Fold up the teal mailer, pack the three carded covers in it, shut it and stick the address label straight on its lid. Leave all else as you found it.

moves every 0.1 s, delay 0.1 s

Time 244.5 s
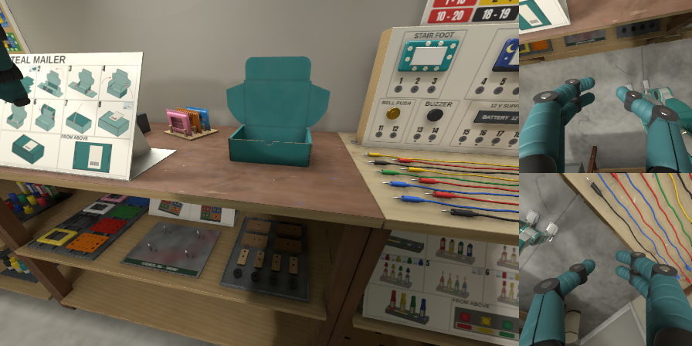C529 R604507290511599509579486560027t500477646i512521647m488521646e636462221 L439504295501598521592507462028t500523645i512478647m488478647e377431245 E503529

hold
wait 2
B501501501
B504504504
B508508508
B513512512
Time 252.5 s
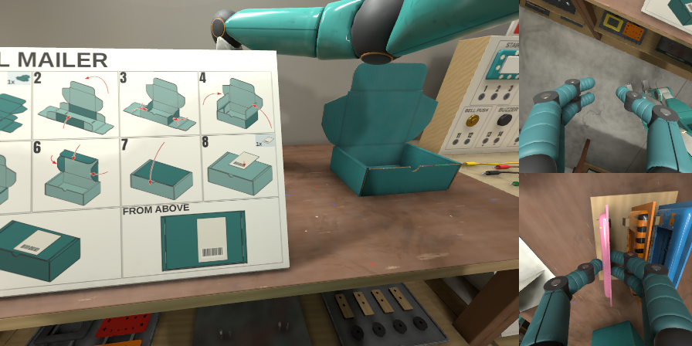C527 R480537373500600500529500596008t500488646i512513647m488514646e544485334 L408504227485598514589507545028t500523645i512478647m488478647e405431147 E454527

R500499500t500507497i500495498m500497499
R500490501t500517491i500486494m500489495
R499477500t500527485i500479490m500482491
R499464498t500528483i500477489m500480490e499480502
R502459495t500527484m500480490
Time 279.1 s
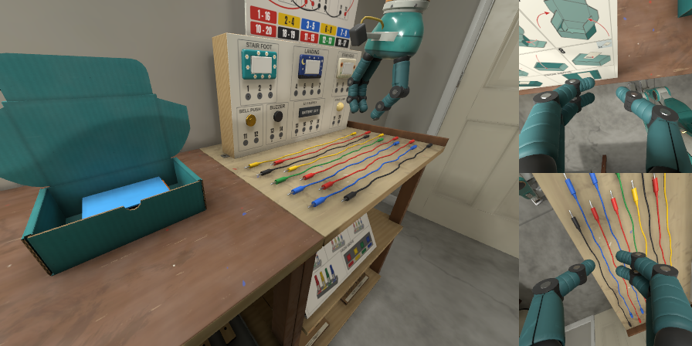C527 R552516349495599513469486594027t500477645i512522646m488522646e610436299 L408504227485598514589507545028t500523645i512478647m488478647e404431144 E454527

B493480476
B494483480
B495487485
B496491490
B498495494
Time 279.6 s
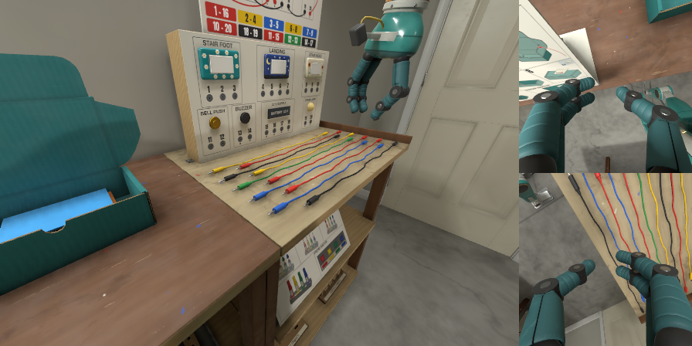C527 R552516349495599513469486594027t500477645i512522646m488522646e612436299 L408504227485598514589507545028t500523645i512478647m488478647e404431146 E454527

hold
R499500500
hold
hold
hold
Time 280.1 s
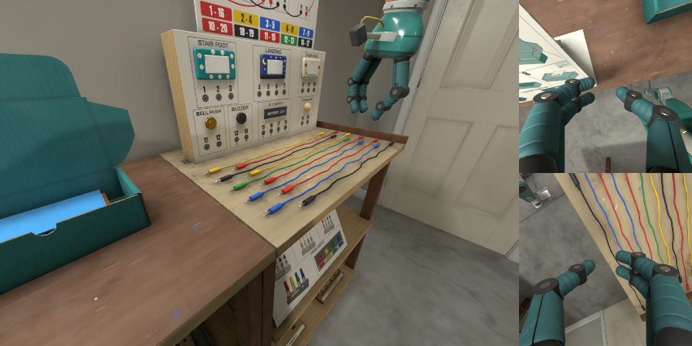C527 R552516349495599513469486594027t500477645i512522646m488522646e613436299 L408504227485598514589507545028t500523645i512478647m488478647e405431147 E454527

hold
hold
E502500
E516499
E544496
E578492
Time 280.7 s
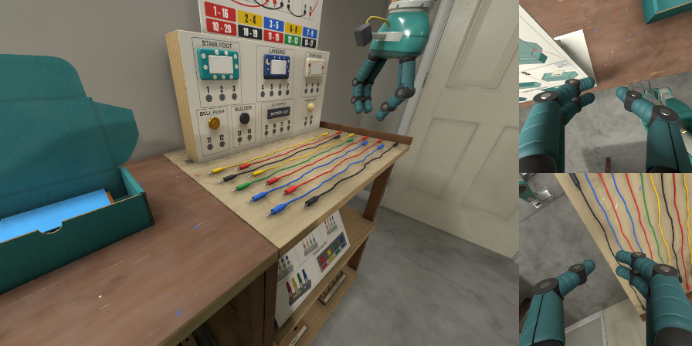C527 R556516347496599513472486595027t500477645i512522646m488522646e615436295 L408504230485598515591507542028t500523645i512478647m488478647e402431150 E456527

E608488
E625486
E624486
E605488
E573492
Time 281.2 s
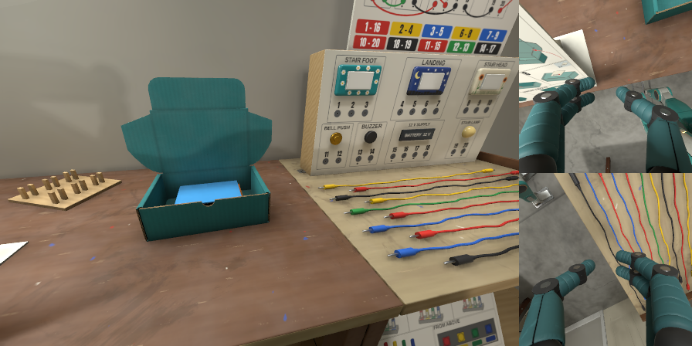C523 R612517296504599513528486595027t500477645i512522646m488522646e634438220 L425506278496598521599507485028t500523645i512478647m488478647e376433215 E489523

hold
hold
hold
hold
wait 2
R497499502500497500500 L502499501500501500500
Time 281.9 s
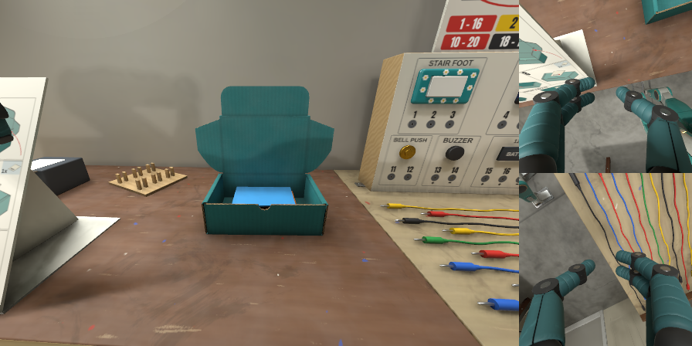C522 R624518272506599512546486588027t500477645i512522646m488522646e630438194 L436506291500598521594507467028t500523645i512478647m488478647e376433238 E500522

R483495510499483500500 L509495508499505500500
R467490520497469500500 L517490516498510500500
R460489525497461500500 L521489521498512500500
R460489527498460500500 L521490521498512500500
R461489526499460501500 L520491521499513500500
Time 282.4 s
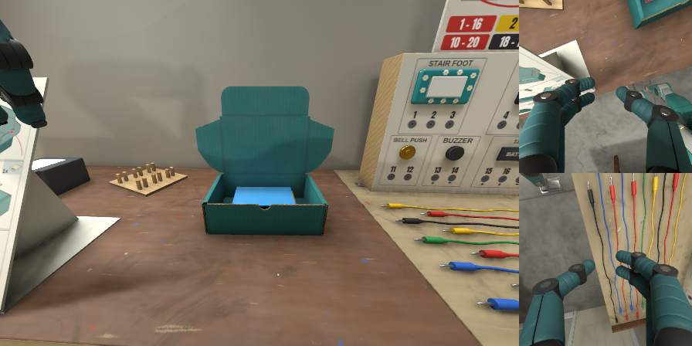C522 R612514279502599511509489599027t500477645i512522646m488522646e633443202 L442503297502598519589507455028t500523645i512478647m488478647e381431245 E500522

R462490526499460501500 L518492521499513500500
R462492527500460501500 L517493521499512499500
R462493529501460501500 L516494521499512499500
R463493529502460502500e493517544 L515495522499513500500e517499516
R465493529502460502500e489514543 L514497522499512500500
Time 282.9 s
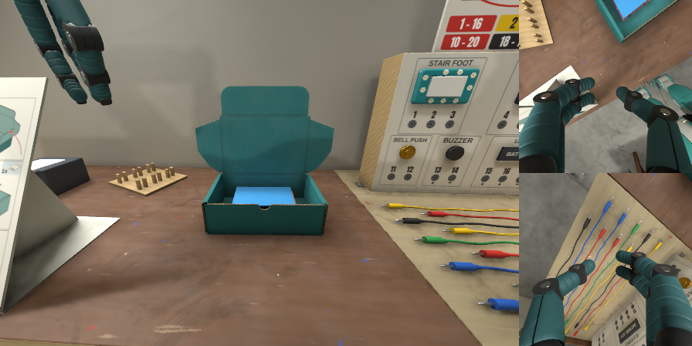C522 R591509294493599509438489578027t500477645i512522646m488522646e634454225 L452499308507599515576505436028t500523645i512478647m488478647e389431255 E500522

R466494529503461501500 L513497522499512499500
R466495530504461502500 L512499523499512499500
R466495531505460502500 L511499524500513499500
R467497532506460502500 L511501524500513499500
R468498532506460503500 L510502523499512499500
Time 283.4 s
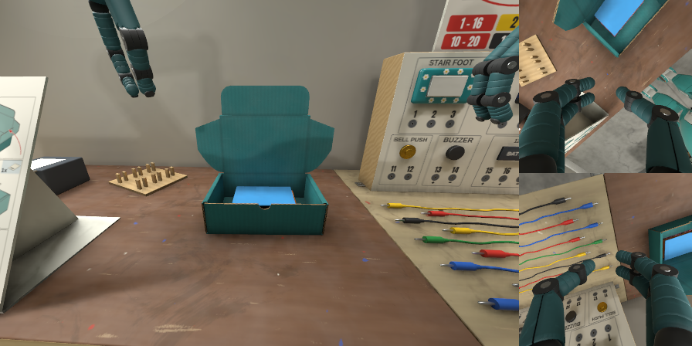C522 R572505310485599506402484515027t500477645i512522646m488522646e626462248 L459497321511599511559502419028t500523645i512478647m488478647e398433264 E500522

R469499533507461503500 L508503523500512499500
R469499534508461503500e470506532 L507504525500512499500
R469500534509461503500e468504530 L506505525500512499500
R470500535510460503500e466505529 L506506526500512498500
R471503535510461504500e464507528 L505509526500512498500
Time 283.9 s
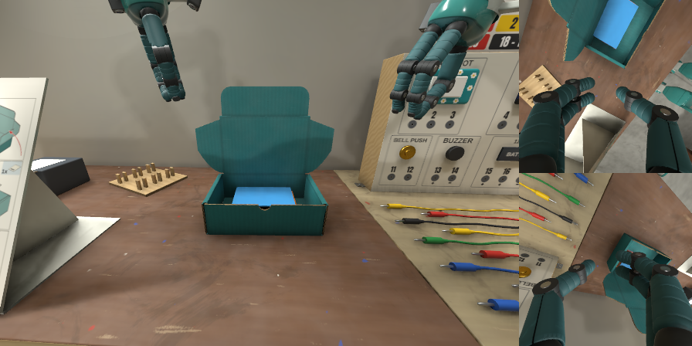C522 R555504328476597503419482443027t500477645i512522646m488522646e611467266 L464499334515599507539500408028t500523645i512478647m488478647e408439272 E500522

R472503536510461504500e462504526 L503509526501513499500
R473502536511462504500e458500524 L502508525501513499500
R475504535512464504500 L502511524500512498500
R477503534512466504500 L501509524501510498500
R487507526509476503500 L498511520501507499500
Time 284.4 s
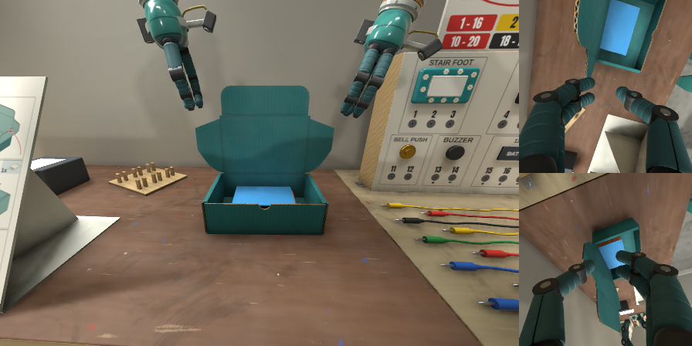C522 R539505347468595500478492403027t500477645i512522646m488522646e588468280 L466503348520598502517499401028t500523645i512478647m488478647e419448280 E500522

R500510517 L494512514
R506508509 L494508508
R504503503
hold
hold
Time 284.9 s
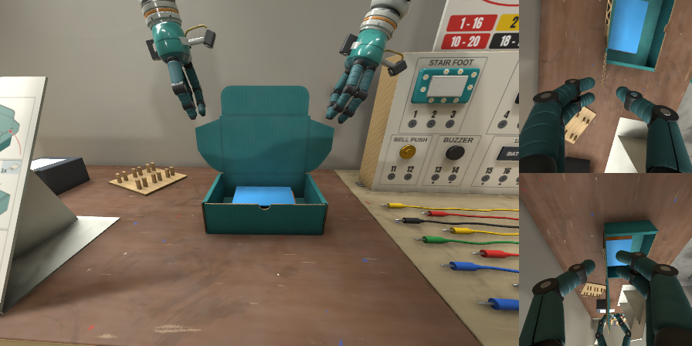C522 R537508355465594500500499400027t500477645i512522646m488522646e576468284 L464508354521598502510500401028t500523645i512478647m488478647e426454283 E500522

R497513499t500501500i500499500m500499500 L504513501t500499500i500502500m500502500
R494525498t500504500i500496500m500495500 L508525501t500496500i500505500m500505500
R494525499 L508526500i500505500
R495515500501500500500t500504500i500496500m500495500 L505515500t500496500i500506500m500505500
R496506499t500504500i500496500m500495500 L502507500t500496500i500506500m500505500
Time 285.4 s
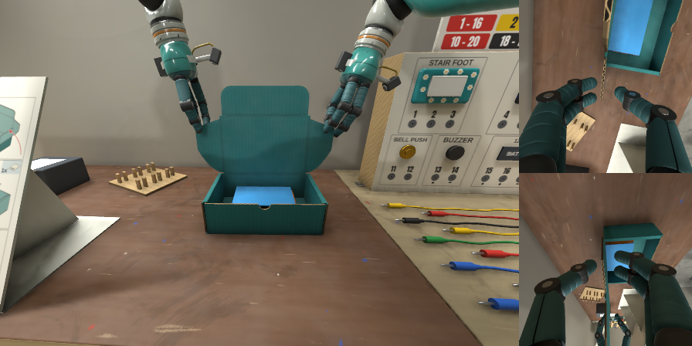C522 R535516355465594500499499400021t500480645i512519646m488518646e577473284 L466516354521598502510500401021t500520645i512482647m488481647e426457284 E500522

Rt500504500i500496500m500495500 Lt500496500i500506500m500505500
Rt500504500i500496500m500495500 Lt500496500i500506500m500505500
Rt500504500i500496500m500495500 Lt500496500i500506500m500505500
Rt500504500i500496500m500495500 Lt500496501i500506500m500505500
R500500500500502500500t500504500i500496500m500495500 L500500499t500496501i500506500m500505500
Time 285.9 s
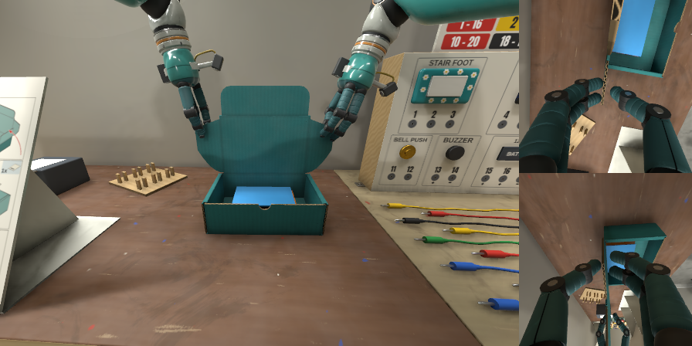C522 R534517355465594501499500400009t500486645i512514646m488511647e578474284 L467518355521598502510500401008t500514645i512490647m488488647e426458284 E500522

R500499496500513500500t500504500i500496500m500495500 L500499497500493500500t500495500m500506500
R499499491500526499500t500504500i500495500m500495500 L501499494501484500500t500494499i500501499
R498499487500532500500t500499500i500495500m500500499e536504486 L503499491501476500500t500494497i500505497m500504498e480484492
R496500486501533500500i500495500m500500499e531501487 L504500488502471499500t500484492i500513494m500513493e481480491
R493500487502533501500t500511495i500494497m500490496e523500489 L506500487502468499500t500476485i500520490m500521488
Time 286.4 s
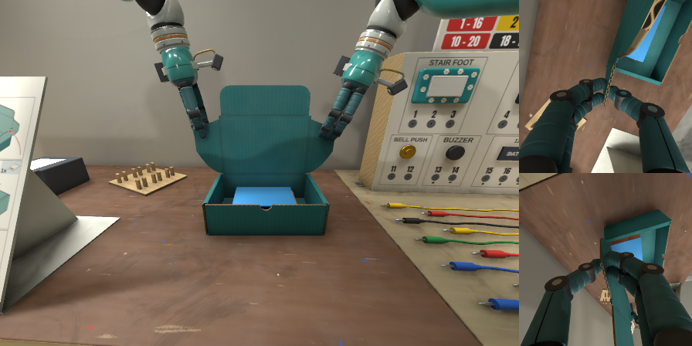C522 R534517352468594512468501405002t500488646i512507647m488508648e589476280 L467518352520598507531501405000t500510646i512494647m488491648e421455282 E500522

R491501487502532501500t500523489i500488493m500482492 L507500488502467498500t500474483i500520489m500525486
R490501487502532502500t500531482i500483489m500476488 L509500488504467498500t500474484i500519490
R489502488503533502500t500528483i500486492 L511501488505467497500t500475485
R488503488505533502500 L512501488505468497500i500520489
R487504488506533503500t500527484 L513503488506468496500m500523488
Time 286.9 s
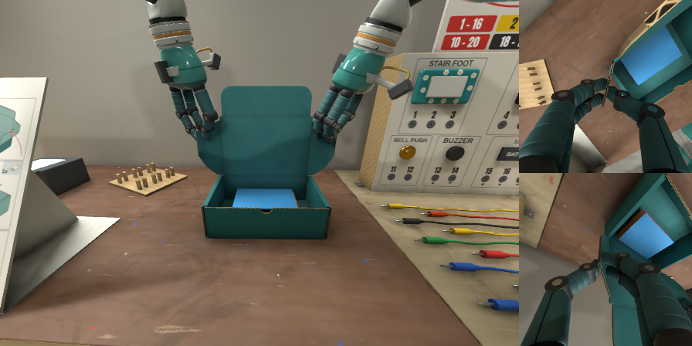C522 R531518345480592534420504441000t500490645i512502644m488506646e598476276 L470518346512596523580504440000t500508645i512496646m488492646e415444278 E500522

R487506488508532504500i500485492m500479489 L514505488509468495500
R487508488511530504500 L513506487511470494500
R489511487513526504500 L511508487513475494500
R491513487515522505500 L510510487516479494500e517484497
R494515488517514504500 L507512487517486495500e515490499
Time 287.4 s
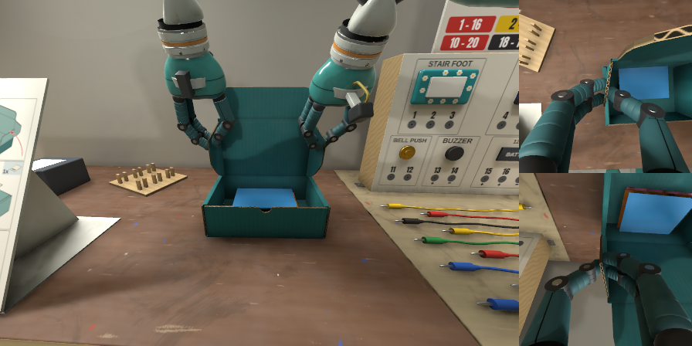C522 R525520338498583556400502493000t500490645i512503644m488506646e596480277 L475521339502590544600502492000t500508645i512495646m488493646e421434275 E500522

R496517488518507502500 L505514487518493497500
R499518489519502500500 L503514488519499499500
R500519489519500498500 L502515489519501500500
R501519491518499497500 L502515490519502500500
R501518493516498497500 L502514492517503501500
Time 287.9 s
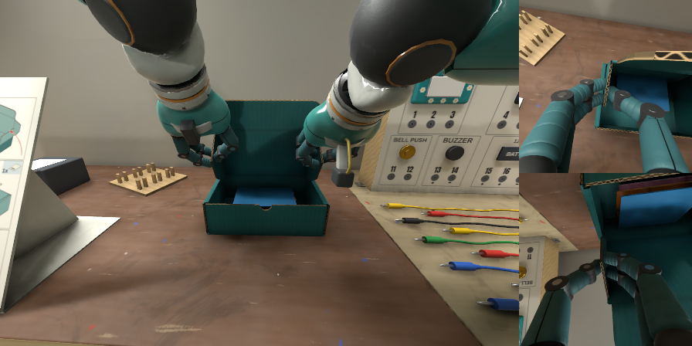C522 R524527332502559580400496505000t500490645i512503644m488505646e597490274 L476528332498571570600498505000t500508645i512495646m488493646e425435277 E500522

R501515494513498497500 L502511495514503501500
R501512496510498498500 L502508497511502501500e509516507
R500508498i500483491m500480490 L502504499507501501500
R500505500502500499500 L502501500
hold
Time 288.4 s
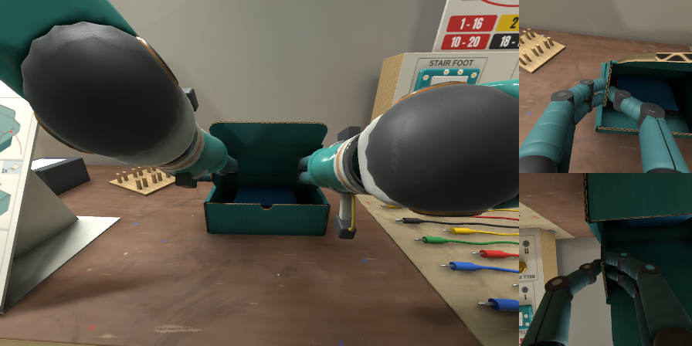C522 R524532329500541591400497502000t500490645i512504644m488505646e598498271 L476533329500554584600498501000t500508645i512495646m488493646e428445281 E500522

hold
Lt500481490i500517492m500517492
Lt500493497i500506498m500506498
Lt500501500i500499500m500499500
Lt500502500i500498500m500498500
Lt500503499i500497499m500497499
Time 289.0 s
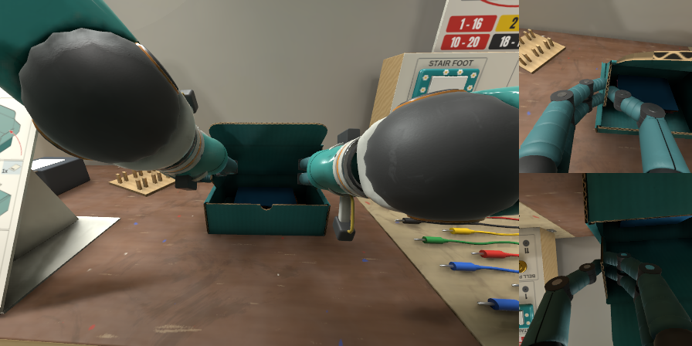C522 R524532329501540592400498502000t500490645i512504644m488505646e598498271 L476533329500553585600498501000t500509645i512494647m488492647e428445281 E500522

Lt500504499i500497499m500497499
Lt500505500i500492499m500494499
Lt500504501i500491500m500494500
Ri500482490m500481490 Lt500503501i500495500m500497500
hold
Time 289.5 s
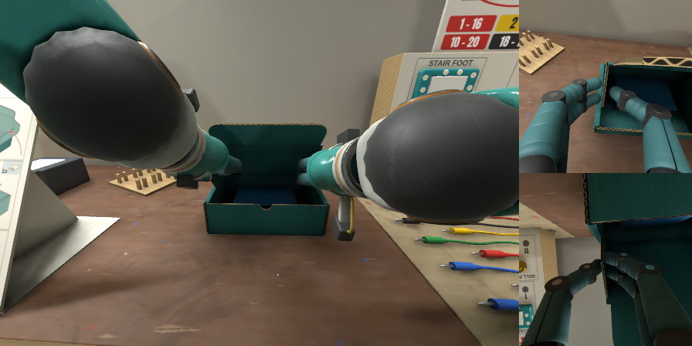C522 R524532329501540592400497502000t500491645i512504644m488505646e598498271 L477533330500553585600499501012t500515645i512486646m488485646e428445281 E500522

Li500501500
L500499499
L500498496
L500495492
L499493488
L499491486
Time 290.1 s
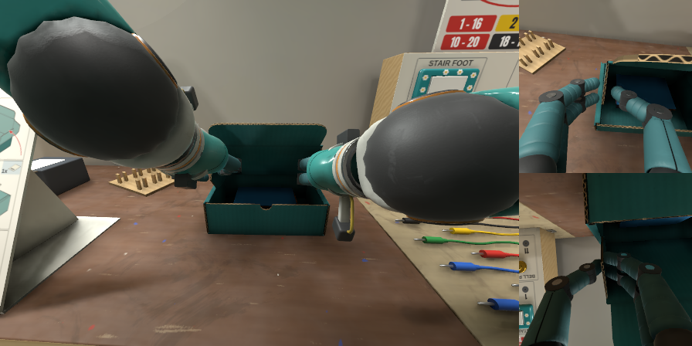C522 R524532329501540592400497502000t500490645i512504644m488505646e598499271 L477532328500553585600499501015t500516645i512484646m488484646e428444281 E500522

L499491486
R501502501 L493494490
L483497496e486494495
L469498500e474493491
L461498501499502501500
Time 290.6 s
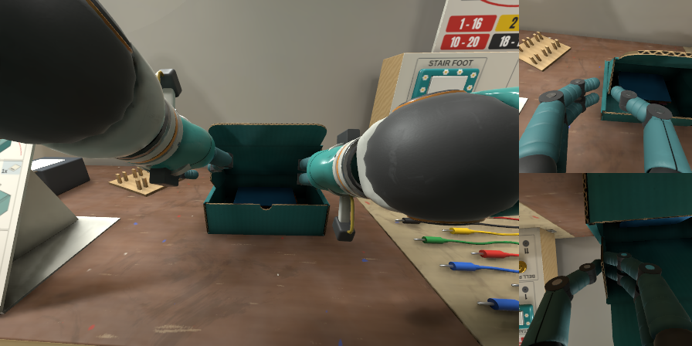C522 R524532329500540592400497502000t500491645i512504644m488505646e598499271 L473528322500553585600499501015t500516645i512484646m488484646e424441279 E500522

L461495502493512507500e443487473
L469490503486523513500e439479461
L482482506484524517500e469464463
L495478509484521519500e511451474
L502476511484519520500e544442480
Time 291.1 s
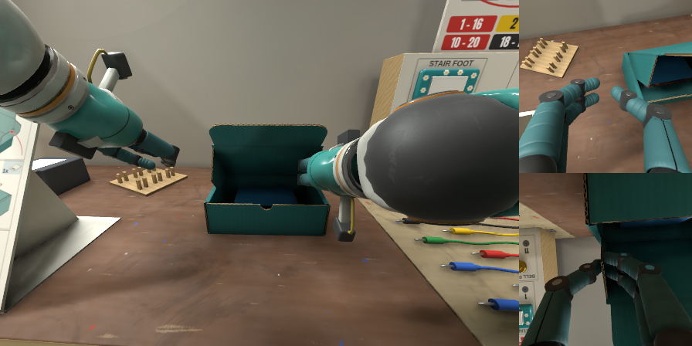C522 R524532329501540592400498502000t500491645i512504644m488505646e598499271 L457524323511567573596513474015t500516645i512484646m488484646e402431265 E500522

L502479511486517518500e551451484
L503481510490514513500e534470488
Rt500526485i500481489 L503488507491512509500e517488495
L504490507491512508500e508496499
L505490507491512508500e495506504
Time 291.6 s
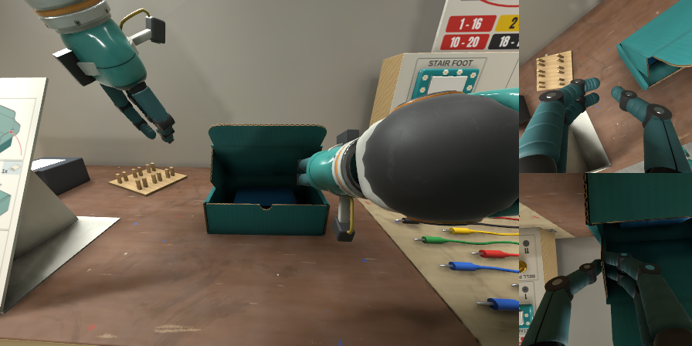C522 R524532329501540592400498502000t500491645i512504644m488505646e598499271 L457514328509584553578527444015t500516645i512484646m488484646e418411257 E500522

L506491506491512508500e486514508
L505492506491513509500e483520512
L511488510487519510500e486529520
L516488513482525512500e496539530
L519485514481528511500e514535531
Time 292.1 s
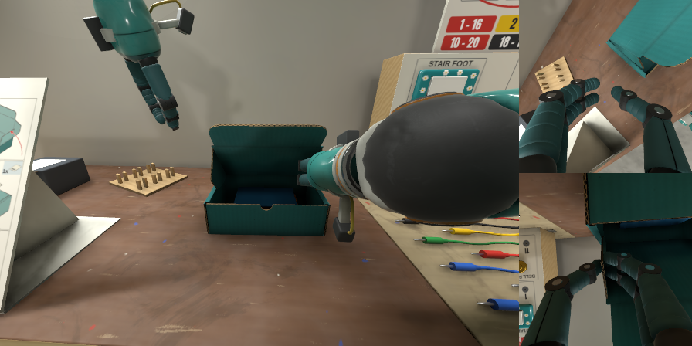C522 R524532329501540592400498502000t500491645i512504644m488505646e598499271 L461508331506594534555525421015t500516645i512484646m488484646e413419263 E500522

L522489513481527508500
L524493511483525505500
L523495511484524504500
L528496507487520503500
L543503498493511502500
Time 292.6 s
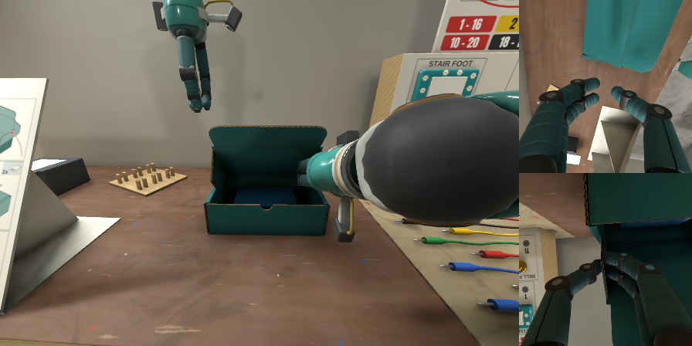C522 R524533329501540592400498502000t500491645i512504644m488505646e598499271 L473503337502600499509499400015t500516645i512484646m488484646e428436278 E500522

L552509490
L551512486
L541513486
L527513487
L514511488e504497499
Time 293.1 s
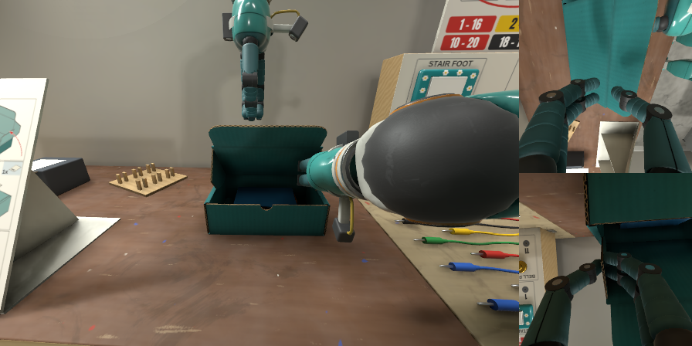C522 R524533329501540592400498502000t500491645i512504644m488505646e598499271 L497507332500600493499493400015t500516645i512484646m488484646e448442281 E500522

L505506493
hold
Ri500480488m500482491
hold
hold
Rt500522487i500483490m500484492 L500501499t500498500i500502500m500501500
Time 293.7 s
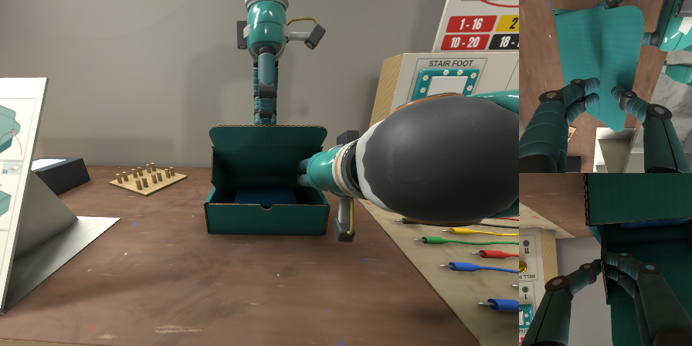C522 R524533329501540592400498502000t500491645i512504644m488505646e598499271 L501510329500600493499493400015t500516645i512484646m488484646e449441280 E500522

Rt500510495i500493496m500493497 L500501498t500495500i500504500m500504500
R500500499t500499500i500501500m500501500 L500500497i500504500
R500499496t500498500i500502500m500502500 L500499497t500495500i500504500m500504500
R500497492t500497500i500502500m500503500 L500500497t500495500i500504500m500504500
R500494487t500497500i500503500m500504500 L500500498t500495500i500504500m500504500
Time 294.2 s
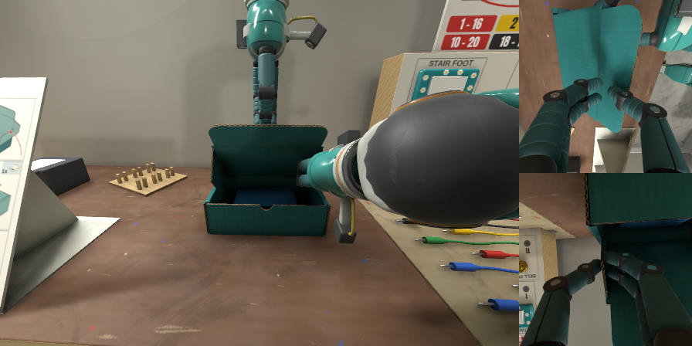C522 R524532327501541591400498502002t500488645i512506645m488507647e598499271 L501510328500600493499493400005t500511645i512489646m488488646e448440280 E500522

R500492485m500503500 Lt500495500i500504500m500504500
R501493485t500499500i500503500m500504500 L500500499t500497500i500505500m500504500
R507496489i500504501m500504500 Lm500504500
R516497494i500504501e515492494 L500501499t500497499i500502499m500502499
R530498498i500504501e528485486 L500505495t500489494i500508496m500508496
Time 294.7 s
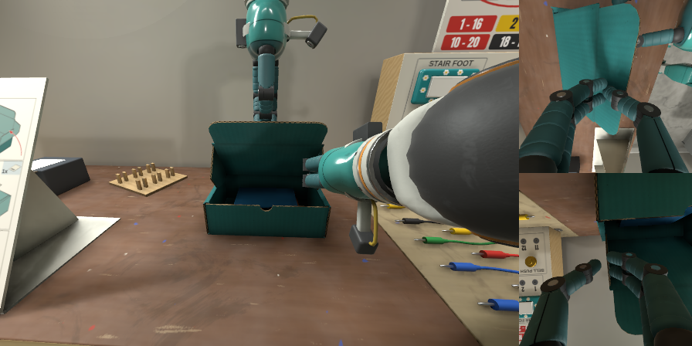C522 R526529321501541591400498502009t500486645i512510645m488513647e600499270 L501510327500600493499493400000t500505645i512494647m488494646e448440280 E500522

R540497500499501503500 L500511490t500480488i500515492m500515492
R537492503495507522500t500499500i500502501 L500514487t500479487i500517491m500517492
R527489506490512541500 L500516486t500487493i500512495m500511495
R514490511489513541500e524489477 L500514489t500495497i500506498m500505498
R504492514490512533500e510493491 L500511492t500494497m500506498
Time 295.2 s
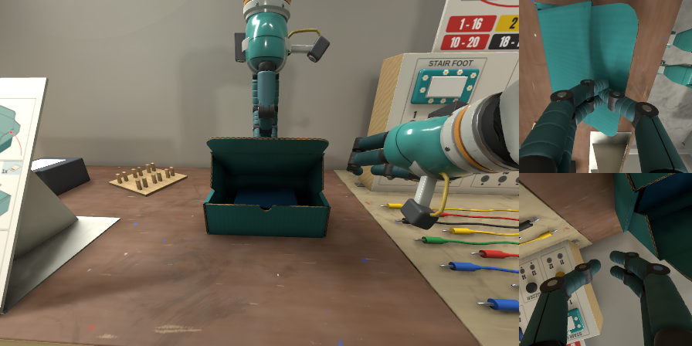C522 R543526322494549587409462515012t500485645i512514646m488514647e618491257 L500516321500600493499493400000t500500643i512496646m488496645e444439280 E500522

R500494516491512528500e503498497 L500510495t500484490i500514492m500514493
R500496516491511527500 L500509495t500478485i500519489m500518490
R499495516490512526500 L500506496t500479486m500518490
R498497515489512525500 L500505497
R497497515489513525500 L500503499
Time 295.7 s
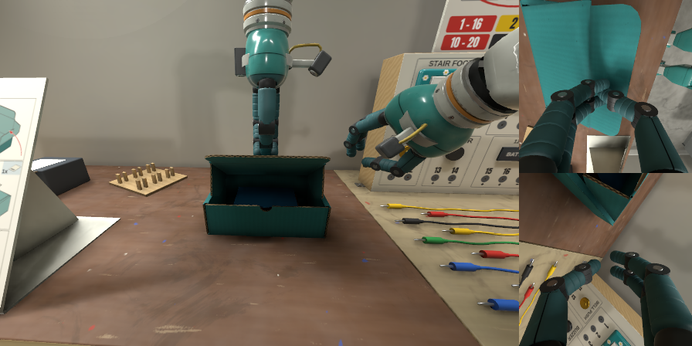C522 R542523330484560579445429543012t500485645i512514647m488514647e621490254 L501520319500600493499493400000t500498642i512497645m488497645e443440280 E500522

R497497516489513525500 Lt500483489i500516492m500515492
R496497516488514524500 L500497502t500489493i500510495m500510495
R496498515487515523500 L500492505t500495497i500505498m500505498
R495498515487515522500e491504509 L500489507t500501500i500501500m500499500
R495499515486515522500 L500488508t500504501i500498501m500497501
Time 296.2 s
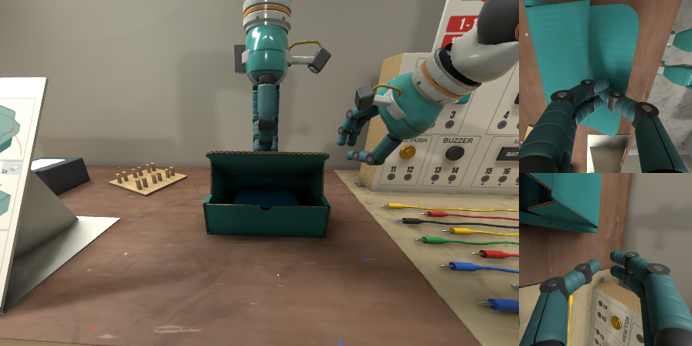C522 R540522338475568569493428569012t500485645i512514647m488514647e617494257 L501518320500600493499493400000t500500643i512496645m488496645e443440280 E500522

R494499516486515522500 L500486508t500494496i500506497m500505497
R493500516485516521500 L500483508t500483489i500514492m500514493
R493500515484516520500 L500482507t500479486i500518490m500518491
R493500515484517519500 L500482503m500517491e504492496
R492501515484517518500 L500482483t500484491i500514493m500513494e493480491
